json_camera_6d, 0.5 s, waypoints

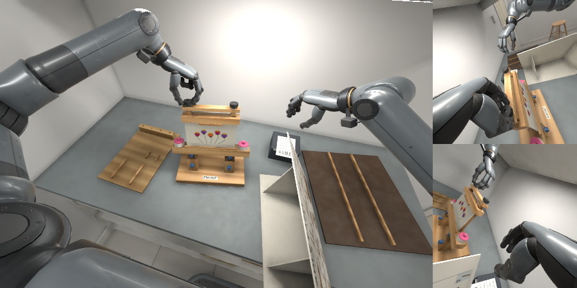R 259 -81 583, -16 48 86, -57 -76 32, 34, tips 17 22 123, 26 72 125, 6 73 125, -15 72 121. L -95 -142 595, -2 78 63, -96 15 -22, 25, tips 18 -26 123, 25 -68 124, 6 -68 125, -13 -40 60. Base. Head 17 49. Camera 684, 0 -66 -76
{"right": {"position": [0.259, -0.081, 0.583], "rotation": [-0.806, 0.443, -0.392, -0.570, -0.759, 0.315], "gripper": 0.034, "thumb": [0.017, 0.022, 0.123], "index": [0.026, 0.072, 0.125], "middle": [0.006, 0.073, 0.125], "ring": [-0.015, 0.072, 0.121]}, "left": {"position": [-0.095, -0.142, 0.595], "rotation": [0.266, 0.608, -0.748, -0.964, 0.149, -0.222], "gripper": 0.025, "thumb": [0.018, -0.026, 0.123], "index": [0.025, -0.068, 0.124], "middle": [0.006, -0.068, 0.125], "ring": [-0.013, -0.040, 0.060]}, "base": [0.000, 0.000, 0.000], "head": [0.296, 0.855]}

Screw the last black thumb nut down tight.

{"right": {"position": [0.258, -0.080, 0.582], "rotation": [-0.806, 0.443, -0.391, -0.570, -0.759, 0.314], "gripper": 0.035, "thumb": [0.017, 0.021, 0.123], "index": [0.026, 0.072, 0.125], "middle": [0.006, 0.073, 0.125], "ring": [-0.015, 0.072, 0.121]}, "left": {"position": [-0.093, -0.140, 0.592], "rotation": [0.967, 0.168, -0.194, -0.256, 0.602, -0.756], "gripper": 0.025, "thumb": [0.017, -0.029, 0.123], "index": [0.025, -0.067, 0.124], "middle": [0.006, -0.065, 0.125], "ring": [-0.013, -0.040, 0.067]}, "base": [0.000, 0.000, 0.000], "head": [0.296, 0.855]}
